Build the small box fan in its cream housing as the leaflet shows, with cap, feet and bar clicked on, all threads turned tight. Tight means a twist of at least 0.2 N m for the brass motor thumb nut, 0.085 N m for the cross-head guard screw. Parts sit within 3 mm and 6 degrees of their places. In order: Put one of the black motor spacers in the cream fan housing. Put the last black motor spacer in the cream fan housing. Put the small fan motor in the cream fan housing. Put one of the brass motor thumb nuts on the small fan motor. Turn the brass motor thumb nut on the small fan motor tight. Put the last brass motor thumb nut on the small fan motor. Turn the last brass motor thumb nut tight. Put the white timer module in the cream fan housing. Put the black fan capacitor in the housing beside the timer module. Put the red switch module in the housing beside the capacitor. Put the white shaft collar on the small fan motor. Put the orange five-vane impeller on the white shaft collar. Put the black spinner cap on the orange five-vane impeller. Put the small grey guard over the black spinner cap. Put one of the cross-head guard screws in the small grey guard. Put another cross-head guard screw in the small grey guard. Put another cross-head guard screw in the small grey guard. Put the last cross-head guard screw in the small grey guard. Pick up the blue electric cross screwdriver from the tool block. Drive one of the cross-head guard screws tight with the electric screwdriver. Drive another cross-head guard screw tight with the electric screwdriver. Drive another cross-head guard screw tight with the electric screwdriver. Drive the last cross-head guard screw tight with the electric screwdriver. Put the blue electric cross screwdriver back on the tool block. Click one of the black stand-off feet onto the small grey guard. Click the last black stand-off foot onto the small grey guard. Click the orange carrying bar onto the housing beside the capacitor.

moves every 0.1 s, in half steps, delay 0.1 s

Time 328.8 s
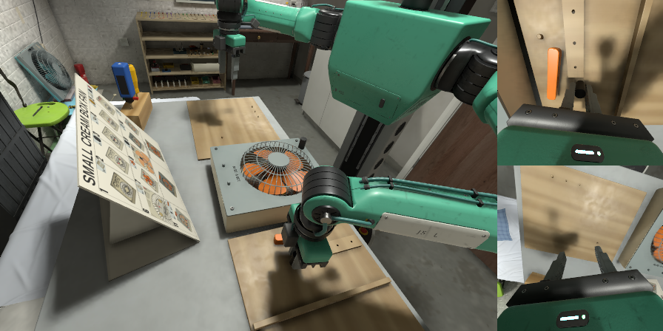C541 R487572449500600499564500423058e490536541 L534620311500600501510501400018e626557293

hold
hold
L500482500
L503462501
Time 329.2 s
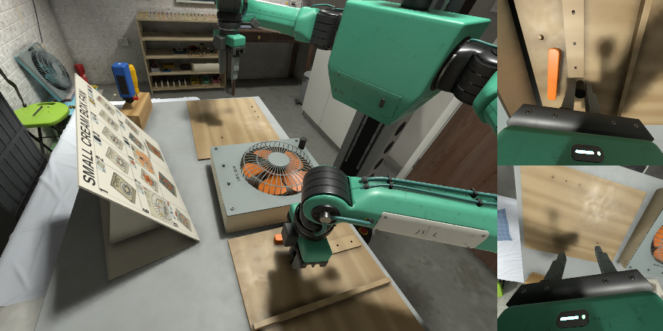C541 R487572449500600499564500423058e490536541 L534619311500600501509501400018e626557293

L505434507
L510418515
L520412535
L531420557e510468494
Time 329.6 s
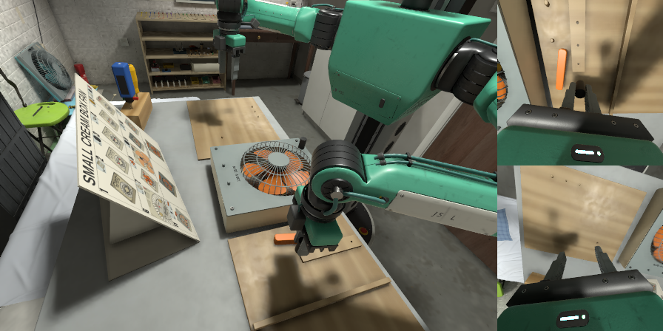C541 R487572449500600499564500423058e490536541 L536604314500600501510501400018e627551292

L541440576e509472494
L545458587
L550478594
L549488597
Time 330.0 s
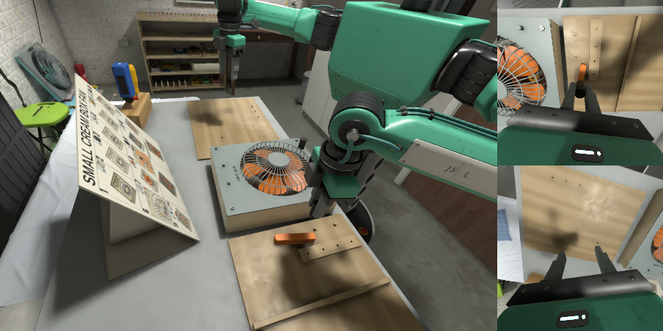C541 R487572450500600499564500423058e490537541 L545594331500600500509500400018e629547291

L552500600
L550506599
L548512595
L545516586e479510506
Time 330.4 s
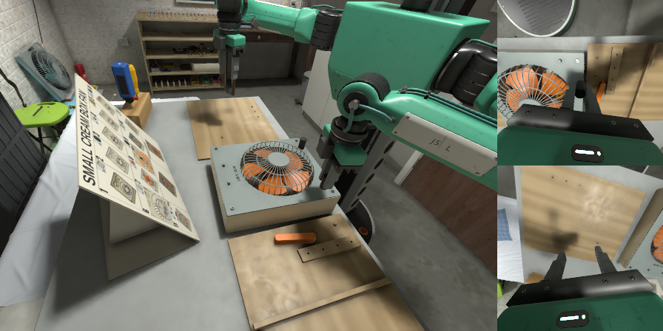C541 R487572450500600499564500423058e490537541 L555595351500600500509500400018e626549292

L533522562
L521524537
L510516515
L504504505
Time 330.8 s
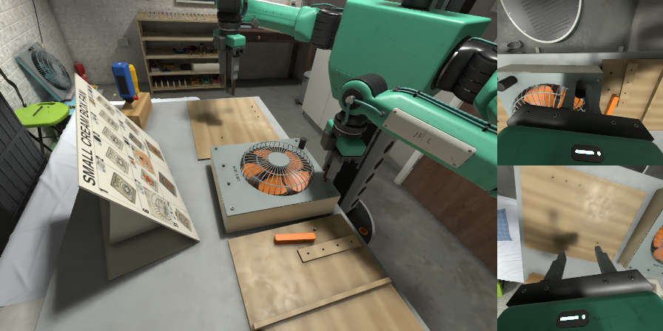C541 R487572450500600499564500423058e490536541 L560599360500600501509501400018e624551293

hold
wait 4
L502500499
L501504497
L501508497
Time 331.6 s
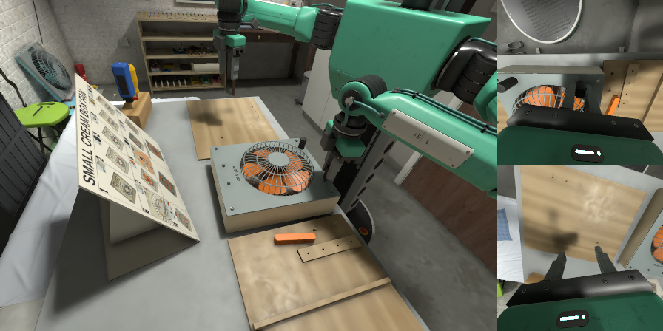C541 R487572450500600499564500423058e490536541 L560600360500600501509501400018e624552293

L502510499
L503508501
L504508500
L503498501
